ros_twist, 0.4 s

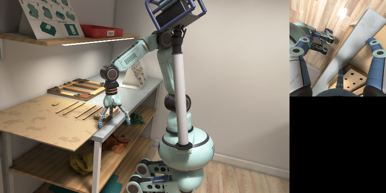R 248 285 34, -19 0 -98, 98 -1 -19, 142, tips 0 -75 147, 67 51 144, -65 51 144. Base. Camera -143 1296 534, 23 -92 -31, -95 -27 12

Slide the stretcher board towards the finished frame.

twist: {linear: {x: 0.026, y: 0.000, z: 0.070}, angular: {x: 0.00, y: 0.00, z: 0.00}}
gripper: {position: 0.135}
thumb: {thumb_x: 0.000, thumb_y: 0.000, thumb_z: 0.000}
index: {index_x: -0.006, index_y: -0.033, index_z: 0.007}
middle: {middle_x: 0.005, middle_y: -0.032, middle_z: 0.007}
cmd_vel: {linear: {x: 0.000, y: 0.000}, angular: {z: 0.000}}
